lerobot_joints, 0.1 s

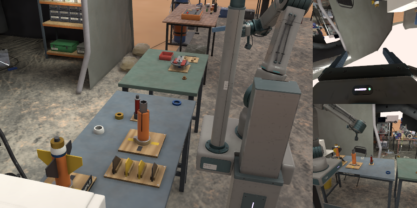R joints 45 14 51 117 63 102 57, 348 192 1322, -51 86 -7, -86 -50 8, 110. Torso joints 598. Base. Camera -1086 186 1685, 87 18 -47, 21 -98 3
{"j1.pos": 44.8, "j2.pos": 13.9, "j3.pos": 50.6, "j4.pos": 117.3, "j5.pos": 63.0, "j6.pos": 102.0, "j7.pos": 57.2, "grip.pos": 100, "t1.pos": 597.8, "forward.pos": 0.0, "left.pos": 0.0, "turn_left.pos": 0.0}

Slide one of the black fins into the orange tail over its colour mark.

{"j1.pos": 44.6, "j2.pos": 14.5, "j3.pos": 50.5, "j4.pos": 116.9, "j5.pos": 62.7, "j6.pos": 101.8, "j7.pos": 57.4, "grip.pos": 100, "t1.pos": 597.8, "forward.pos": -28.3, "left.pos": -0.8, "turn_left.pos": 3.6}
